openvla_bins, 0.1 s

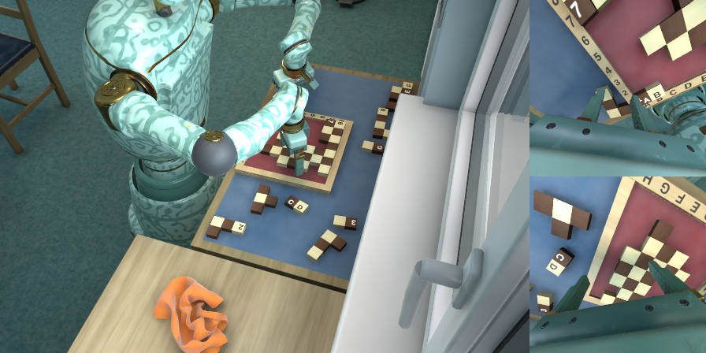R 74 -56 1372, 5 63 78, -31 -73 61, 105. L 83 -236 1518, 1 54 84, -92 34 -21, 45. Base. Camera 1100, -5 -63 -78

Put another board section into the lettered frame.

115 143 121 129 144 147 244 126 122 136 123 115 109 105 128 128 128
